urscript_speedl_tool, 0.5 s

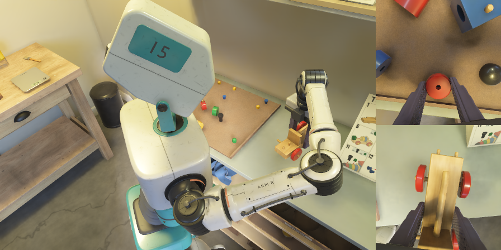R 303 784 667, 0 100 0, 56 0 -83, 52. L -220 960 1288, 0 100 0, -44 0 -90, 46. Base. Camera 987, -8 70 71, 99 12 0

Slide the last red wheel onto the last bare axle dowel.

speedl(in_tool([0.000, 0.000, 0.000, 0.00, 0.00, 0.00]), a=5) # right
rq_move(172) # right
speedl(in_tool([0.092, 0.049, -0.122, -0.14, 0.18, -0.03]), a=5) # left
rq_move(184) # left
set_base([0.000, 0.000, 0.000])
